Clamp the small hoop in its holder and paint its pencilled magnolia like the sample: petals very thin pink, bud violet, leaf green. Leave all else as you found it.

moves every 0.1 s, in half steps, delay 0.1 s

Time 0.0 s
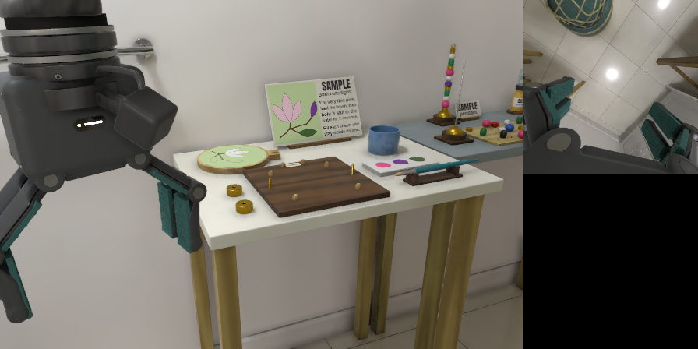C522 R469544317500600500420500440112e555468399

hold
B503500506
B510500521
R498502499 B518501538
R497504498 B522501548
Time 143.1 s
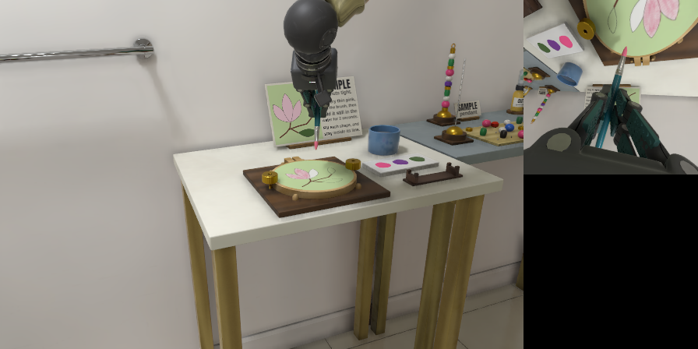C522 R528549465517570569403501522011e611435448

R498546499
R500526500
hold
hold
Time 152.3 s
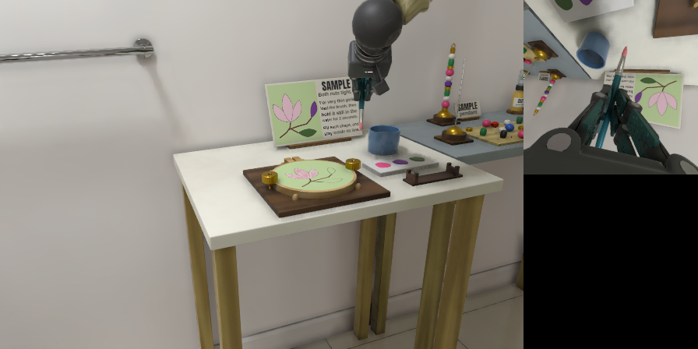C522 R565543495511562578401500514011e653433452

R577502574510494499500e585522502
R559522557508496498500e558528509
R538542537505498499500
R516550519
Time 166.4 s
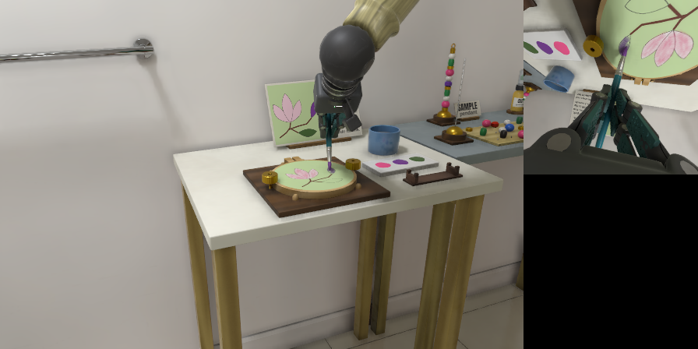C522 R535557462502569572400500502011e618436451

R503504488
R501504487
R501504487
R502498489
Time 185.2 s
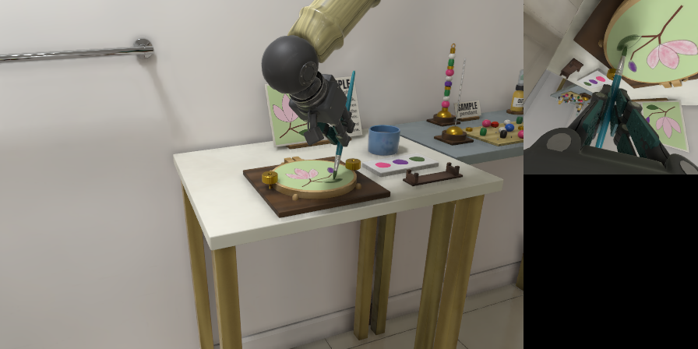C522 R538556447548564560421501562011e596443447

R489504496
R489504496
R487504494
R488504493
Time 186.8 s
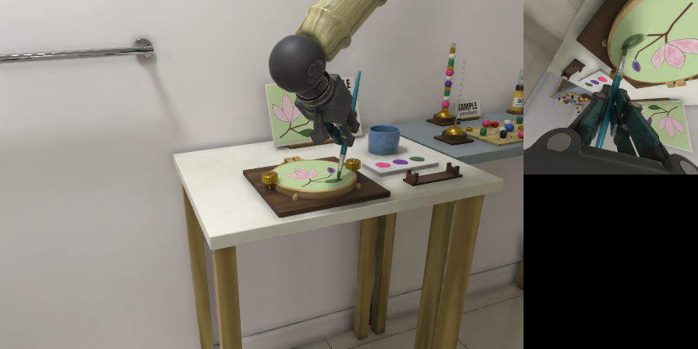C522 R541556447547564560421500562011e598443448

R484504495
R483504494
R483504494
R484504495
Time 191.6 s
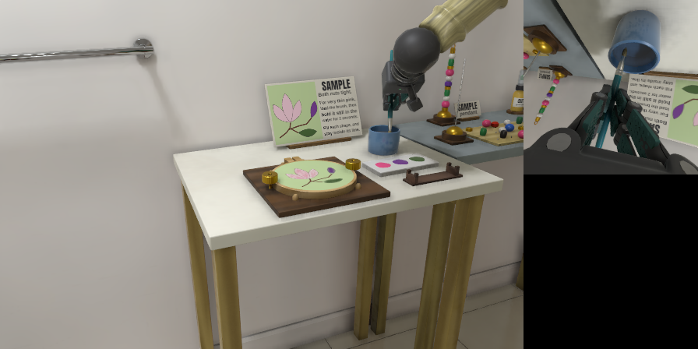C522 R580554508508558581401500510011e671447457

R477474503
R490454497499502502500
R503452483488512512500
R506468471476524520500e543504491
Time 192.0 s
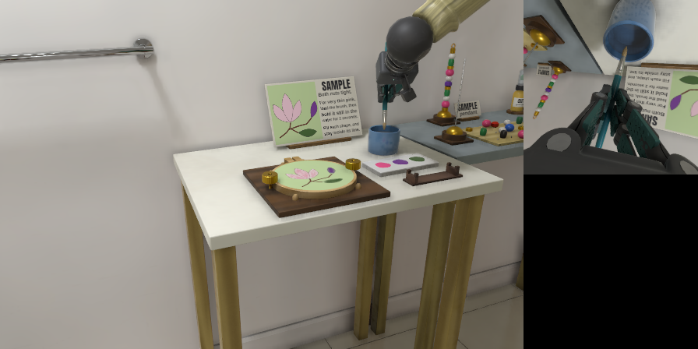C522 R579546506509561579401497514011e672443456

R504488463468530525500
R504504458465532528500
R506512452465532528500
R505516449465532528500
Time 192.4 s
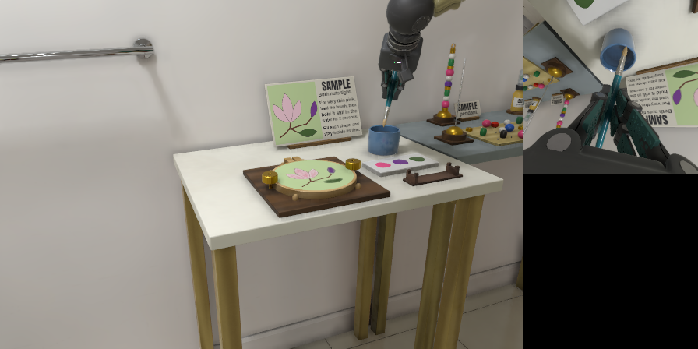C522 R579546498511580560409485538011e680448455

R505522445465532528500
R506524443465532528500
R506526440465532528500
R503526437464532529500
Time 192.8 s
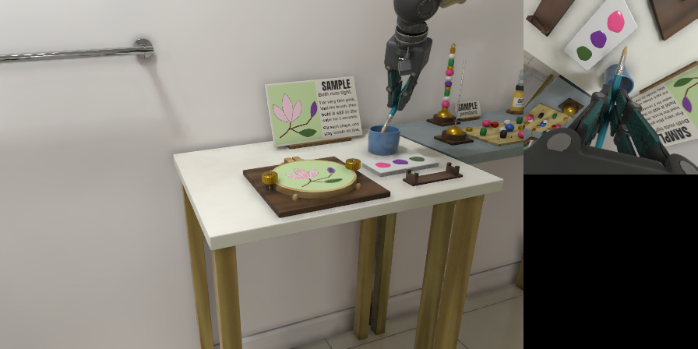C522 R581551486505593536424480562011e690456455

R502528431465532528500
R501530428465532528500
R497532424464532529500
R497532421464532529500
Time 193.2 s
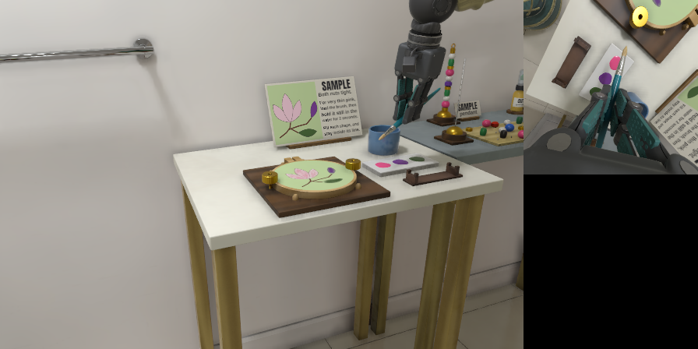C522 R580557471490599511445485582011e701467455

R496532418465532528500
R492530420466530526500
R491524434473524521500
R492516451481516516500
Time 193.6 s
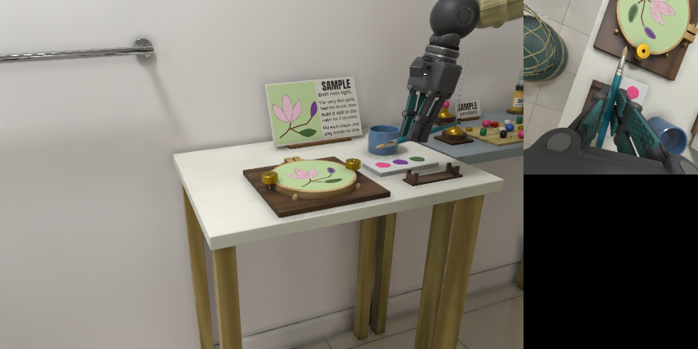C522 R579563454471595492467498594011e711480452

R498508473488508509500
R499504490
hold
hold
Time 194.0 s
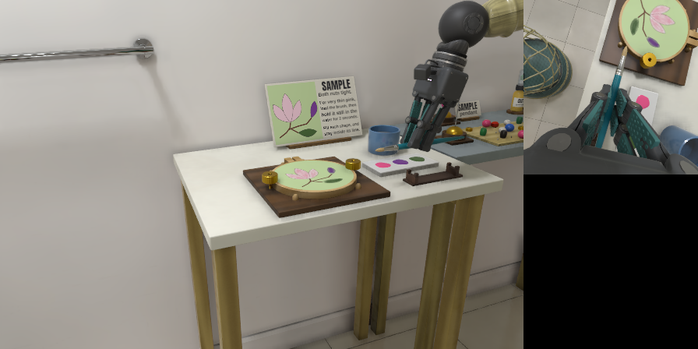C522 R578564452468594489469501595011e714483452

R517512503
R536524510
R549534516
R551538517
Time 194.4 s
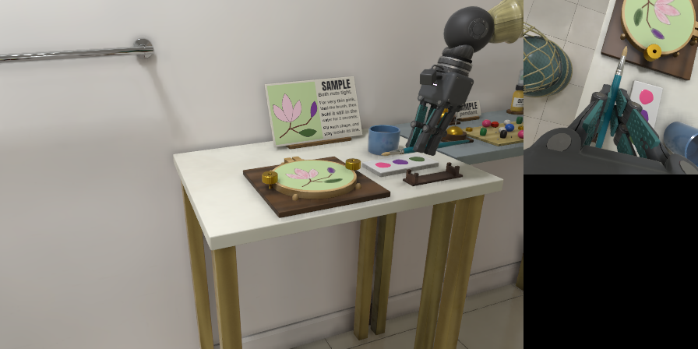C522 R585568454468594489469501595011e721491448

R536538510
R520538505
R508532502
R503524499501500498500
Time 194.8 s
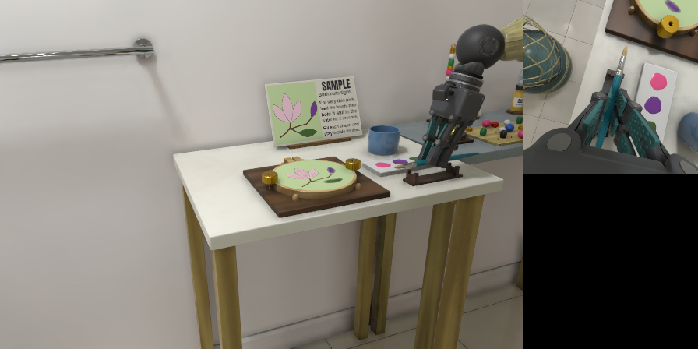C522 R590576456468594489469501595011e725498445

R501516498
R498512499
hold
hold
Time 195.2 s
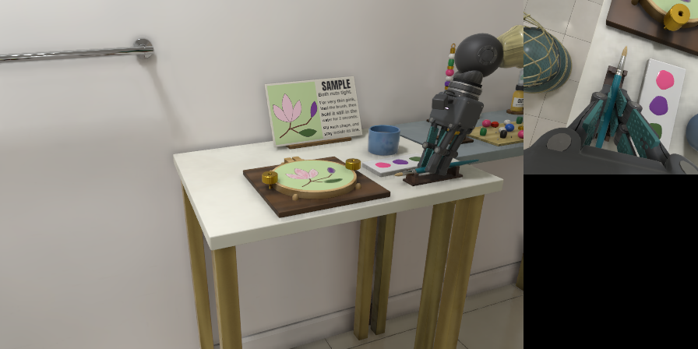C522 R590579456469594489469501595011e724498446

R500502500500502500534
hold
hold
hold
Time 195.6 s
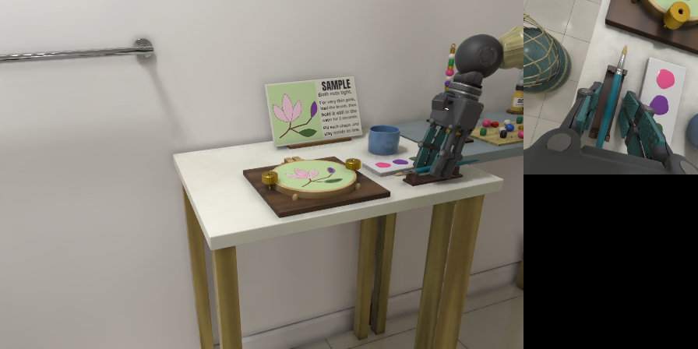C522 R591579456469594489470501595045e724498446

R499498497
hold
R498494499
R498476499
R500454500
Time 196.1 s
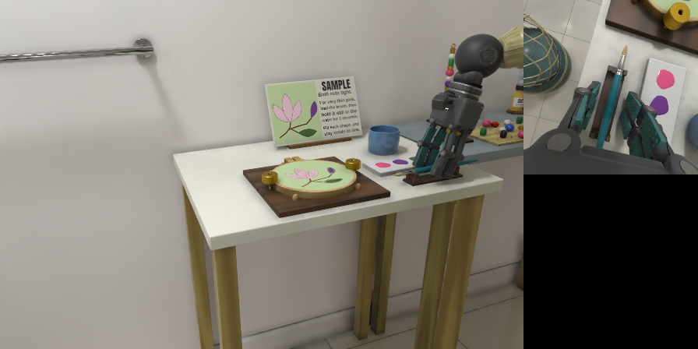C522 R590578456469594489470501595045e725498446

R506430501
R511416502
R522410506
R530412509
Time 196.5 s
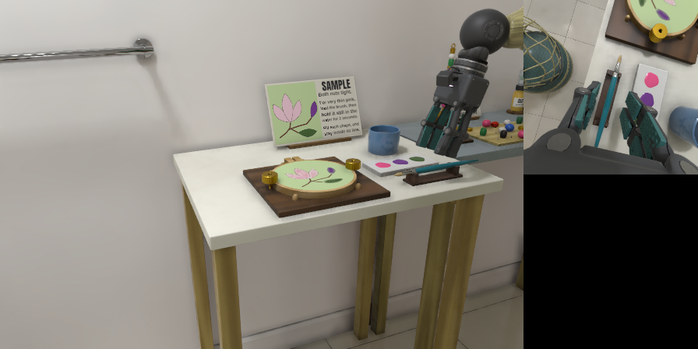C522 R592563456469594489470500595045e730504442

R527430509
R517450506
R508474502
hold
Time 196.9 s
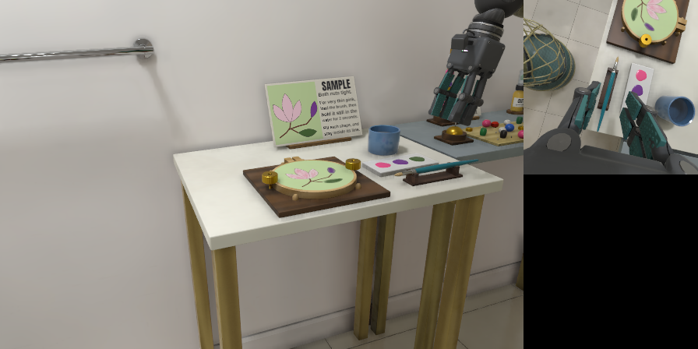C522 R597549458468594489470500595045e732509439

hold
hold
hold
hold
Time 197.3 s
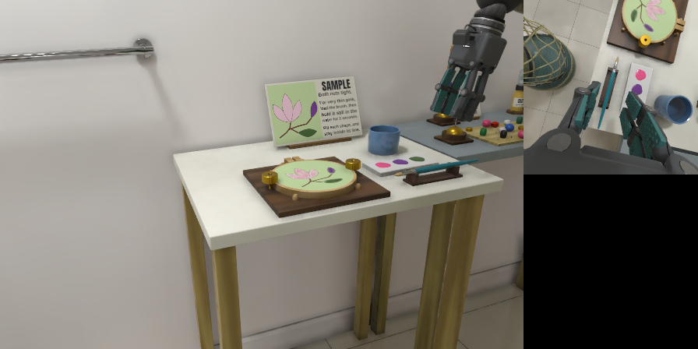C522 R598549458469594489469501595045e732509439

hold
hold
hold
hold
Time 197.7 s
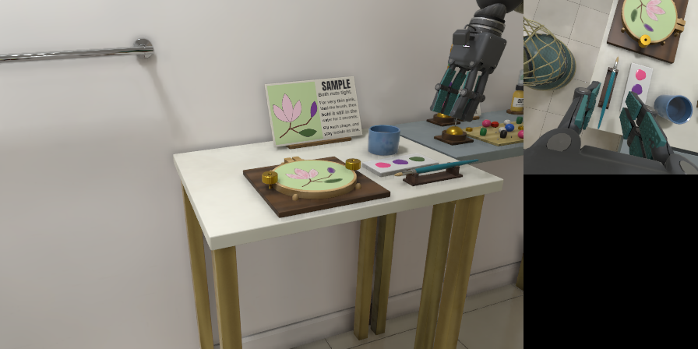C522 R598549458469594489470501595045e732509439

hold
hold
hold
hold
R500498500
done
